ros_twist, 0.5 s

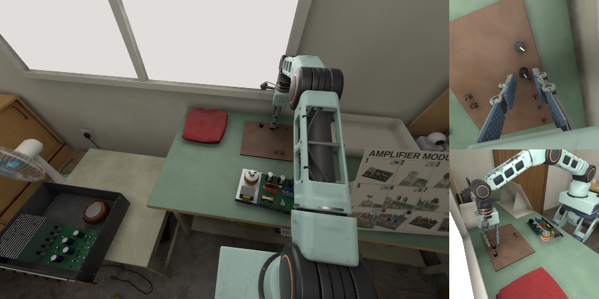R 706 -20 63, 0 0 -100, 99 -11 0, 35. Base. Camera -5 143 696, 62 7 -78, 11 -99 0

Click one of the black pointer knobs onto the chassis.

twist: {linear: {x: -0.001, y: 0.000, z: -0.051}, angular: {x: 0.00, y: 0.00, z: -0.01}}
gripper: {position: 0.035}
cmd_vel: {linear: {x: 0.000, y: 0.000}, angular: {z: 0.000}}
